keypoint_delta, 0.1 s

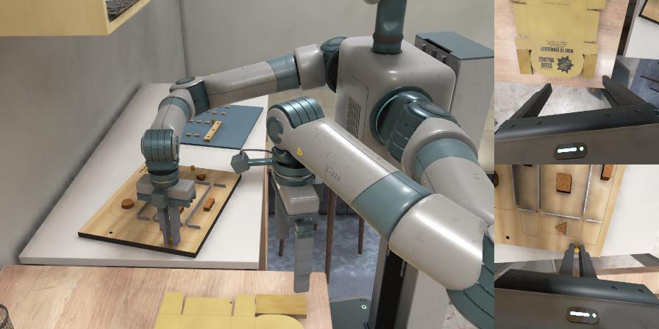R -203 728 905, -1 100 0, 96 1 -28, 12. L 64 554 632, 0 100 0, -16 0 99, 128. Base. Camera 761, -1 50 87, 100 3 0

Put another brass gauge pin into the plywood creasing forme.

R500511500512501498489500505 L499500500501500500501500500 B500500500
